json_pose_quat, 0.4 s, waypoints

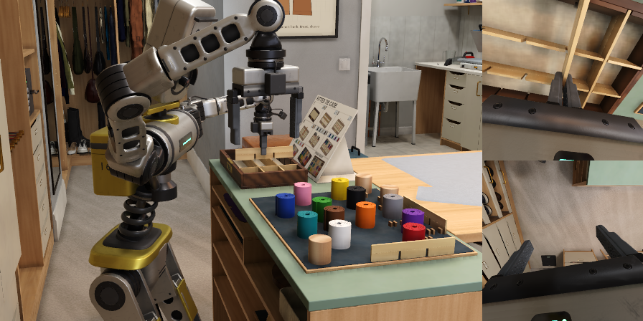R 379 -413 390, 0 0 -100, 81 59 0, 110. L 216 690 95, 0 0 -100, 39 -92 0, 4. Base. Camera 521 -1435 602, -18 95 -24, 98 18 -1
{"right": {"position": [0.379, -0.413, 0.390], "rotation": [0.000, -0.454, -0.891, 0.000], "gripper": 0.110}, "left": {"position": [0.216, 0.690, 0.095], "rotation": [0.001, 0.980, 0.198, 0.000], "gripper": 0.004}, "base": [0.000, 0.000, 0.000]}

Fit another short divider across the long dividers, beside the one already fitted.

{"right": {"position": [0.378, -0.413, 0.390]}, "left": {"position": [0.212, 0.689, 0.074], "rotation": [0.001, 0.979, 0.203, 0.000], "gripper": 0.000}}
